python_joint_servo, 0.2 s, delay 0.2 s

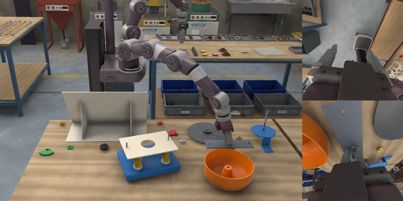R joints 44 77 8 38 18 44 125, 536 -575 85, 31 0 -95, 0 100 0, 20. L joints 18 17 0 113 0 50 -18, 400 301 333, 0 0 -100, 0 -100 0, 94. Torso joints 839. Base. Camera 96 -1803 914, 5 89 -45, 100 -4 2
right.servo_j([0.760, 1.352, 0.148, 0.671, 0.312, 0.763, 2.181])
right.gripper.move(0.020)
left.servo_j([0.322, 0.305, -0.007, 1.975, 0.000, 0.868, -0.322])
left.gripper.move(0.094)
torso.move(0.839)
base.move(0.000, 0.000, 0.000)

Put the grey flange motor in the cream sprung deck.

right.servo_j([0.763, 1.328, 0.156, 0.689, 0.318, 0.762, 2.174])
right.gripper.move(0.000)
left.servo_j([0.323, 0.303, -0.006, 1.977, 0.000, 0.868, -0.323])
